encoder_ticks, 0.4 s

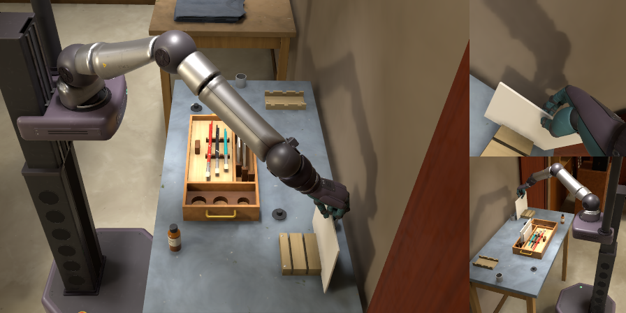R joints 30 67 -11 50 -123 -38 110, 719 -351 179, 11 0 -99, 99 0 11, 1, tips 15 38 124, 24 54 125, 6 54 125, -10 41 58, -21 41 53. Torso joints 821. Base. Camera 446 -1165 1108, 3 74 -67, 100 -2 2
2392,2807,1922,2611,645,1621,3303,1,15,38,124,24,54,125,6,54,125,-10,41,58,-21,41,53,821,0,0,2048

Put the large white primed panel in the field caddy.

2369,2734,1900,2669,641,1607,3322,0,16,48,120,23,48,123,5,49,122,-10,43,56,-21,41,52,821,0,0,2048
